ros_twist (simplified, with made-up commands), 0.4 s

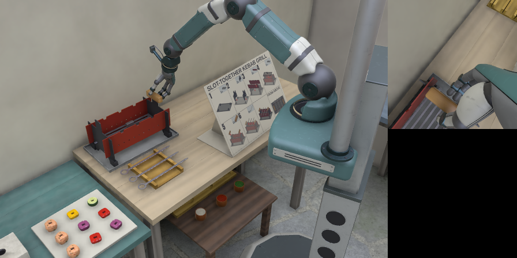R 709 -48 180, 45 53 -72, -14 -75 -64, 36, tips 15 21 125, 21 72 125, 4 72 125. Base. Camera -146 1130 1042, 40 -70 -59, -88 -48 -2

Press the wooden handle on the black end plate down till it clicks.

twist: {linear: {x: -0.009, y: -0.037, z: 0.004}, angular: {x: 0.00, y: 0.00, z: 0.00}}
gripper: {position: 0.036}
thumb: {thumb_x: 0.000, thumb_y: 0.000, thumb_z: 0.000}
index: {index_x: 0.000, index_y: 0.000, index_z: 0.000}
middle: {middle_x: 0.000, middle_y: 0.000, middle_z: 0.000}
cmd_vel: {linear: {x: 0.000, y: 0.000}, angular: {z: 0.000}}
